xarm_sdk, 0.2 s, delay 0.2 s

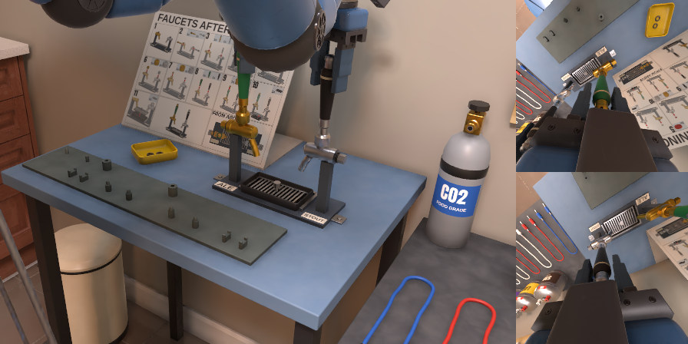R 642 -90 1098, 0 0 -100, 31 95 0, 38. L 641 80 1098, 0 0 -100, 70 71 0, 38. Base. Camera -143 -435 1360, 76 46 -46, 54 -84 4
right.set_servo_cartesian([642.1, -89.5, 1097.6, -179.9, -0.3, 161.7])
right.set_gripper_position(348)
left.set_servo_cartesian([641.2, 80.2, 1097.8, 179.9, -0.1, 135.5])
left.set_gripper_position(348)
base.move(0.0, 0.0, 0.0)

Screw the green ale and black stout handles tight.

right.set_servo_cartesian([642.4, -89.8, 1097.4, -180.2, 0.1, 178.8])
right.set_gripper_position(4)
left.set_servo_cartesian([641.2, 80.0, 1097.9, 180.1, -0.2, 152.4])
left.set_gripper_position(4)
base.move(0.0, 0.1, 0.0)
